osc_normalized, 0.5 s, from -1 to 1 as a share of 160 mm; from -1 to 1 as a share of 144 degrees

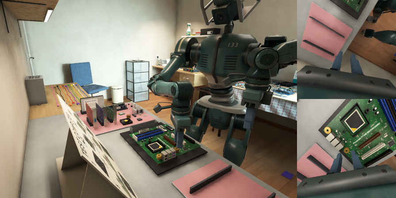R 488 24 83, 1 0 -100, -69 -72 -1, 29. L 397 228 196, 0 0 -100, -100 -1 0, 26. Base. Camera 1000 319 443, -71 -63 -31, -66 75 1

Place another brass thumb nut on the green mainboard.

[-0.152, -0.514, 0.182, -0.001, 0.002, 0.064, 0.43, 0.000, 0.000, 0.000, 0.000, 0.000, 0.000, 0.53, 0.000, 0.000, 0.000]
